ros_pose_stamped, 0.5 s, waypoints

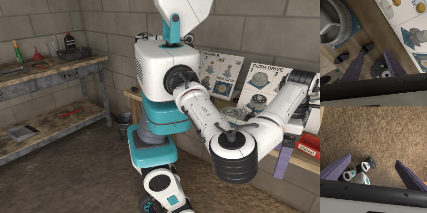R 291 -420 992, 0 0 -100, -63 -78 0, 128. L 326 452 960, 0 0 -100, 100 10 0, 58. Base. Camera -177 -826 1460, 20 86 -47, 97 -24 -3
right_pose: {position: {x: 0.2915, y: -0.4201, z: 0.9923}, orientation: {x: -0.943, y: 0.331, z: 0.002, w: 0.001}}
right_gripper: {position: 0.1280}
left_pose: {position: {x: 0.3255, y: 0.4524, z: 0.9595}, orientation: {x: 0.672, y: 0.740, z: -0.001, w: 0.001}}
left_gripper: {position: 0.0584}
base: {forward: 0.0000, left: 0.0000, turn_left: 0.000}

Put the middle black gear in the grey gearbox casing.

right_pose: {position: {x: 0.2914, y: -0.4201, z: 0.9923}, orientation: {x: -0.943, y: 0.331, z: 0.001, w: 0.001}}
left_pose: {position: {x: 0.3032, y: 0.6471, z: 0.9504}, orientation: {x: 0.612, y: 0.791, z: 0.000, w: 0.001}}
base: {forward: -0.0001, left: 0.0000, turn_left: 0.000}
